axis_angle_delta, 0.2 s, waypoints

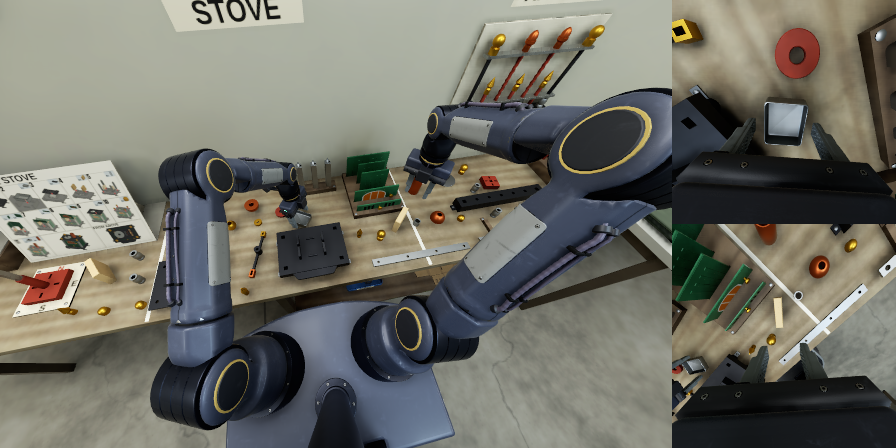R 425 -340 240, 0 0 -100, -67 -74 0, 44. L 548 25 32, -6 -10 -99, 84 -54 0, 80. Base. Camera 41 -15 755, 52 -11 -85, -20 -98 0

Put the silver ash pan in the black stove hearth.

right position: 0.0 0.0 0.0
left position: 0.1 0.0 -0.5
base: 0.0 0.0 0.0
